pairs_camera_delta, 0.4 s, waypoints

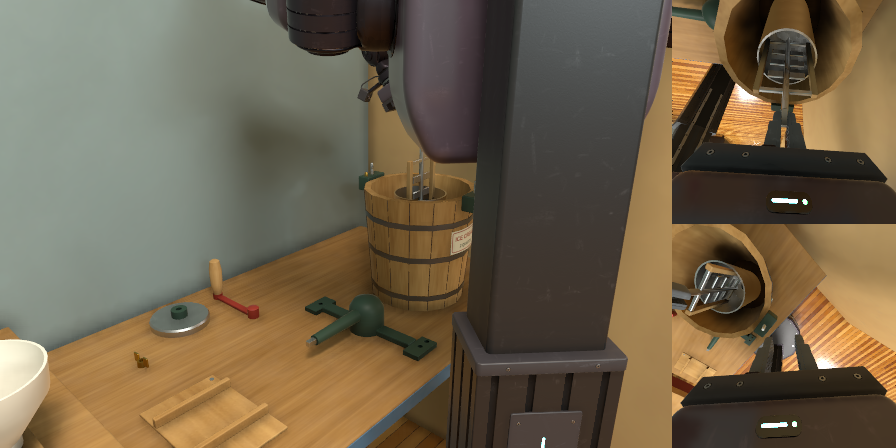R 326 -190 1054, 3 94 34, 100 -5 6, 30. L 184 -186 1124, 43 90 -5, 65 -27 71, 7. Base. Camera 573, -2 -94 -34

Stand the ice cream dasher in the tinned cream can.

R: position x=+0 y=+0 z=+0 rotation rx=+0.0 ry=+0.0 rz=+0.1 | L: position x=+1 y=+70 z=+26 rotation rx=+0.1 ry=-0.1 rz=+0.0 grip=-7 | base forward=+0 left=+0 turn_left=+0.0
